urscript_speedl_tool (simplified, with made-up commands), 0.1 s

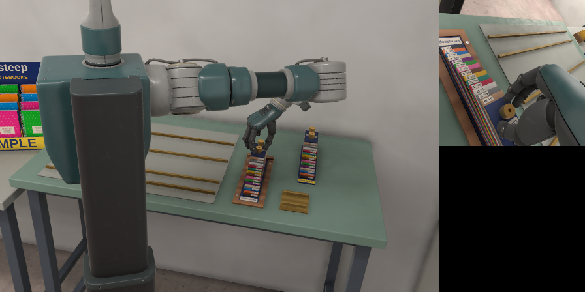R 158 689 1269, -1 100 1, -92 -1 -38, 27, tips 15 26 125, 23 68 125, 6 69 125, -10 40 66, -21 39 60. Base. Camera 768, 2 48 88, 100 -4 0

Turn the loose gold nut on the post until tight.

speedl(in_tool([0.000, 0.000, 0.000, 0.00, 0.00, 0.00]), a=5)
rq_move(213)
set_thumb([0.000, 0.020, 0.000])
set_index([0.000, -0.060, 0.000])
set_middle([0.000, -0.050, 0.000])
set_ring([0.000, 0.000, 0.000])
set_little([0.000, 0.000, 0.000])
set_base([0.000, 0.000, 0.00])
